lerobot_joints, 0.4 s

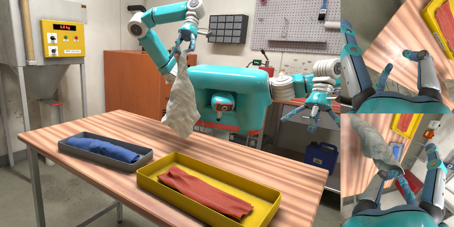R joints 139 60 -70 112 115 -103 122, 332 -132 404, 53 -7 -85, 67 -58 47, 0, tips 0 -4 123, 75 0 122, 0 6 123, -76 0 122. L joints 76 109 -56 132 -76 71 29, 380 374 183, 37 -10 -92, 89 -25 39, 34, tips 0 24 123, 96 0 109, 0 -24 123, -96 0 108. Torso joints 380. Base. Camera 1304 235 450, -89 -37 -28, -39 92 4
{"right_j1.pos": 139.3, "right_j2.pos": 59.8, "right_j3.pos": -70.0, "right_j4.pos": 112.2, "right_j5.pos": 114.6, "right_j6.pos": -103.0, "right_j7.pos": 122.0, "right_grip.pos": 0, "right_thumb_x.pos": 0.0, "right_thumb_y.pos": -4.4, "right_thumb_z.pos": 122.7, "right_index_x.pos": 75.4, "right_index_y.pos": 0.0, "right_index_z.pos": 121.7, "right_middle_x.pos": 0.0, "right_middle_y.pos": 5.5, "right_middle_z.pos": 122.7, "right_ring_x.pos": -75.5, "right_ring_y.pos": 0.0, "right_ring_z.pos": 122.1, "left_j1.pos": 76.0, "left_j2.pos": 109.2, "left_j3.pos": -56.2, "left_j4.pos": 131.6, "left_j5.pos": -76.4, "left_j6.pos": 70.7, "left_j7.pos": 29.3, "left_grip.pos": 27, "left_thumb_x.pos": 0.0, "left_thumb_y.pos": 24.1, "left_thumb_z.pos": 123.4, "left_index_x.pos": 96.1, "left_index_y.pos": 0.0, "left_index_z.pos": 108.6, "left_middle_x.pos": 0.0, "left_middle_y.pos": -23.7, "left_middle_z.pos": 123.5, "left_ring_x.pos": -96.0, "left_ring_y.pos": 0.0, "left_ring_z.pos": 108.4, "t1.pos": 380.1, "forward.pos": 0.0, "left.pos": 0.0, "turn_left.pos": 0.0}

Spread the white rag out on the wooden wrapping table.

{"right_j1.pos": 145.4, "right_j2.pos": 41.4, "right_j3.pos": -73.8, "right_j4.pos": 99.0, "right_j5.pos": 112.4, "right_j6.pos": -99.3, "right_j7.pos": 139.5, "right_grip.pos": 0, "right_thumb_x.pos": 0.0, "right_thumb_y.pos": 18.5, "right_thumb_z.pos": 105.3, "right_index_x.pos": 75.1, "right_index_y.pos": 0.0, "right_index_z.pos": 121.8, "right_middle_x.pos": 0.0, "right_middle_y.pos": -26.7, "right_middle_z.pos": 94.4, "right_ring_x.pos": -75.4, "right_ring_y.pos": 0.0, "right_ring_z.pos": 122.1, "left_j1.pos": 76.1, "left_j2.pos": 109.3, "left_j3.pos": -56.1, "left_j4.pos": 131.6, "left_j5.pos": -76.4, "left_j6.pos": 70.7, "left_j7.pos": 29.3, "left_grip.pos": 27, "left_thumb_x.pos": 0.0, "left_thumb_y.pos": 23.9, "left_thumb_z.pos": 123.4, "left_index_x.pos": 95.8, "left_index_y.pos": 0.0, "left_index_z.pos": 108.5, "left_middle_x.pos": 0.0, "left_middle_y.pos": -23.4, "left_middle_z.pos": 123.3, "left_ring_x.pos": -96.7, "left_ring_y.pos": 0.0, "left_ring_z.pos": 108.2, "t1.pos": 380.1, "forward.pos": 0.0, "left.pos": 0.0, "turn_left.pos": 0.0}
